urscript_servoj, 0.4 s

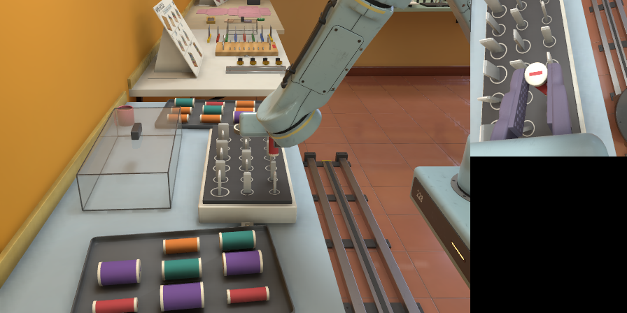R joints -38 43 -35 124 -71 56 -48, 470 -89 171, 0 -88 -47, -100 -1 2, 19. Torso joints 521. Base. Camera 547 761 514, 1 -90 -43, -100 -1 0
servoj([-0.6637, 0.7438, -0.6140, 2.1557, -1.2367, 0.9753, -0.8462])
rq_move(187)
set_torso([0.521])
set_base([0.000, 0.000, 0.0000])

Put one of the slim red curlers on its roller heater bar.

servoj([-0.6596, 0.7594, -0.6107, 2.1654, -1.2409, 0.9580, -0.8186])
rq_move(221)
